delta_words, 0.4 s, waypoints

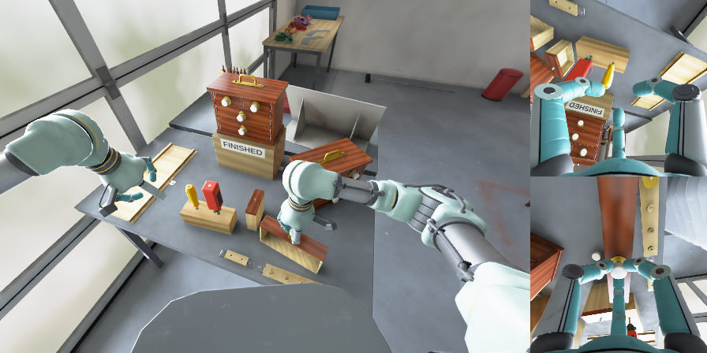R 87 585 314, 0 100 0, -89 0 -46, 17, tips 0 -16 145, 14 8 146, -15 9 146. L -300 444 360, 12 95 29, -85 25 -46, 43, tips 0 30 132, 26 -14 132, -25 -15 132. Base. Head -4 47. Camera 1509, 0 73 68, 100 0 0

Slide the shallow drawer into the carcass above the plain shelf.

R up 20 tipaway 0 open 5t500526484i465483471m534479472 L right 1 tipaway 0 close 1t500500500i500500500m500500500 B500500500 E496500
